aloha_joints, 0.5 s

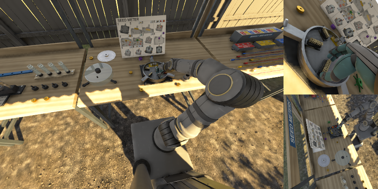R joints 82 22 71 120 -15 17 -15, 489 -76 51, 3 0 -100, 99 15 3, 42, tips 12 13 104, 20 68 105, 5 68 106. Torso joints 478. Base. Head -10 58. Camera 8 146 586, 52 -9 -85, -17 -98 0
[1.439, 0.391, 1.247, 2.096, -0.268, 0.298, -0.255, 0.52, 0.012, 0.013, 0.104, 0.020, 0.068, 0.105, 0.005, 0.068, 0.106, 0.478, 0.000, 0.000, 0.000, -0.174, 1.014]

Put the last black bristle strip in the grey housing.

[1.517, 0.373, 1.332, 2.078, -0.236, 0.349, -0.274, 0.65, 0.014, 0.003, 0.104, 0.020, 0.068, 0.105, 0.005, 0.068, 0.106, 0.478, 0.000, 0.000, 0.000, -0.174, 1.014]
